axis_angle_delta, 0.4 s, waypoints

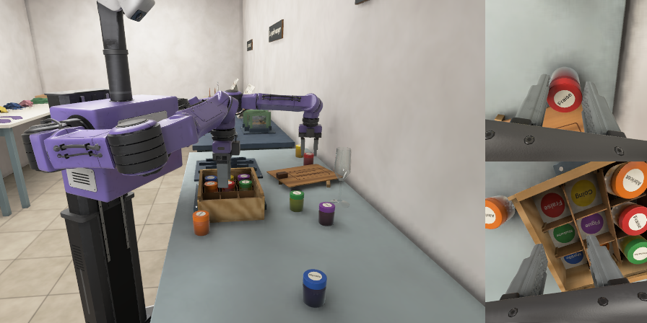R 346 68 105, 0 0 -100, -36 93 1, 51. L 453 635 50, 0 0 -100, 96 28 0, 43. Base. Camera 773 -690 434, -42 86 -30, 90 43 -1

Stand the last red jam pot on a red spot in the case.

right position: 9.4 -7.4 0.0; rotation: -0.05 0.00 -1.00 10.6
left position: 0.0 0.1 0.0; rotation: -0.95 -0.24 0.21 0.2; gripper: 4.0
base: 0.0 0.0 -0.1
